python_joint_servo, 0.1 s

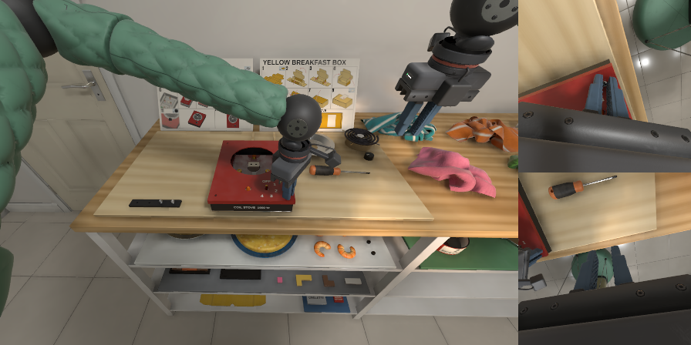R joints 130 69 -104 134 109 -94 65, 528 -303 264, 14 0 -99, 0 -100 0, 21. L joints 113 21 -107 126 103 -71 -25, 514 -71 84, 0 0 -100, -82 57 0, 8. Torso joints 588. Base. Camera 145 -3 476, 75 1 -66, 2 -100 0
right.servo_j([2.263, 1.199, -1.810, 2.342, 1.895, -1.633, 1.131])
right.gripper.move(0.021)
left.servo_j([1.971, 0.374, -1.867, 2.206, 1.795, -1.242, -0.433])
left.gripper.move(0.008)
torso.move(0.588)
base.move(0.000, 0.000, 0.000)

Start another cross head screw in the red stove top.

left.servo_j([1.931, 0.384, -1.833, 2.207, 1.773, -1.282, -0.938])
left.gripper.move(0.007)
